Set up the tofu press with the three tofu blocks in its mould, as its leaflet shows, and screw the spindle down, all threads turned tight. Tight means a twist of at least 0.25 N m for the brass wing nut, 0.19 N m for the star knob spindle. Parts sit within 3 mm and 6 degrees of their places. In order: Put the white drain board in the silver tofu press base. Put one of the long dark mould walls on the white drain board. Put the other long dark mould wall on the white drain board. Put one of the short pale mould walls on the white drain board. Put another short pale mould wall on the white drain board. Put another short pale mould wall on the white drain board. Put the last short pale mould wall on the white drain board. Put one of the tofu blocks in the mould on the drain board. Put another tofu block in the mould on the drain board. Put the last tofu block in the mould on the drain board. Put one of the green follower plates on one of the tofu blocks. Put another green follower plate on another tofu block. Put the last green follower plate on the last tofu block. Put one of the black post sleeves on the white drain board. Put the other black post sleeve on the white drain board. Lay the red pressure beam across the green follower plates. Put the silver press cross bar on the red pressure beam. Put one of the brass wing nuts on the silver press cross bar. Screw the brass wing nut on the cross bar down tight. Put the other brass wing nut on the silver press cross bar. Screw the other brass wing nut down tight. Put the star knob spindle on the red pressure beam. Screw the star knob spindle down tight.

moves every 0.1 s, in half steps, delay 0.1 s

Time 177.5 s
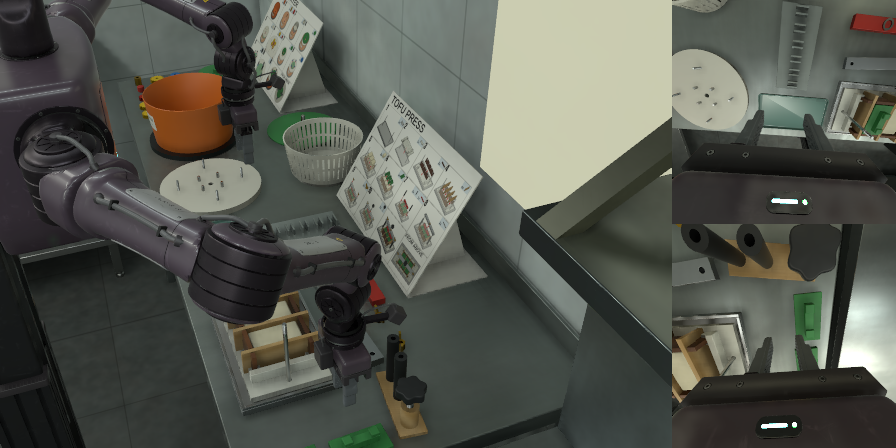C536 R501734449500600500538500407032e469622397 L446697593500600500535500406056e382605623

R520530466
R506522485
R501512497
hold
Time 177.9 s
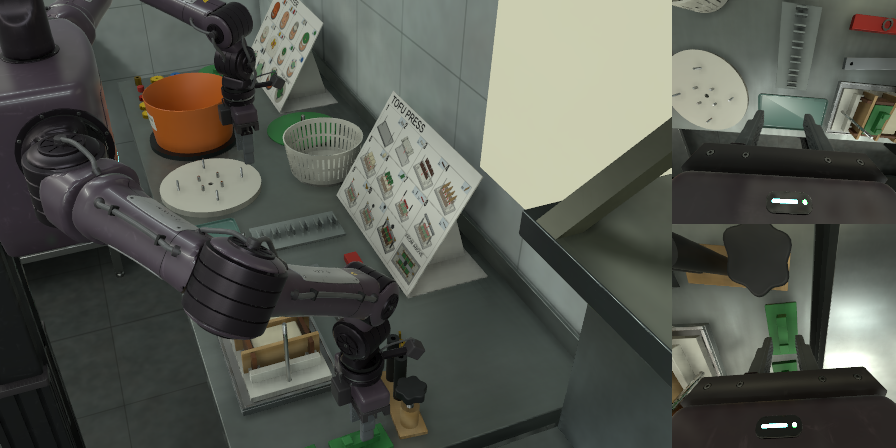C536 R505740443500600500538500408032e469624397 L446697593500600500535500406056e382605623

hold
hold
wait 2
R496498502
hold
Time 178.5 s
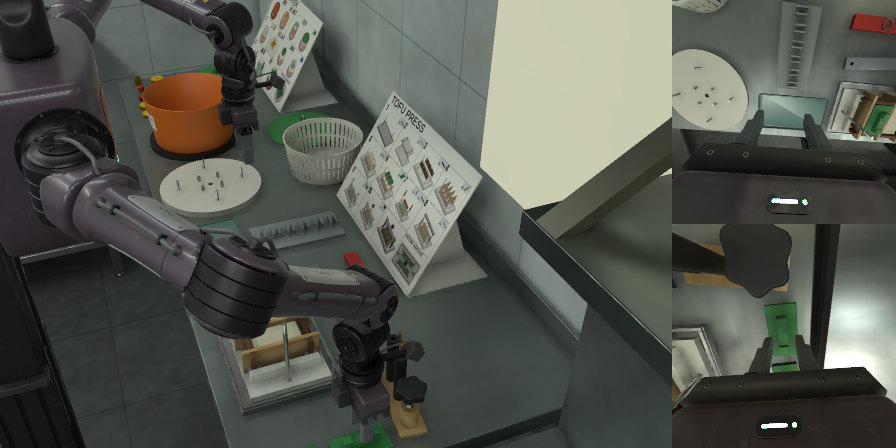C536 R505740443500600500538500408032e469624397 L446697593500600500535500406056e382605623

hold
R498498501
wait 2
R497504499
R496510500
